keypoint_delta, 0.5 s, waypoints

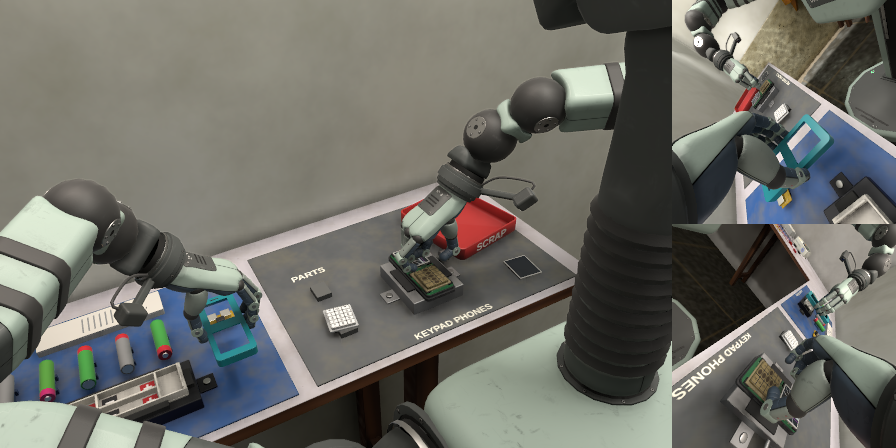R 91 512 620, -3 100 -1, -91 -3 -42, 24, tips 13 14 91, 13 65 91, 5 36 62, -8 34 56. L -177 490 501, 0 100 -1, -91 -1 -43, 46, tips 12 -9 104, 18 -67 105, 3 -68 106, -10 -68 102. Base. Camera 569, -5 57 82, 100 8 0

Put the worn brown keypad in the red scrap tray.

R505514496497499499505500503t500500500i500500500m500500500r501500500 L501500499513500507486499494t501485498i500508499m500505499r500502500
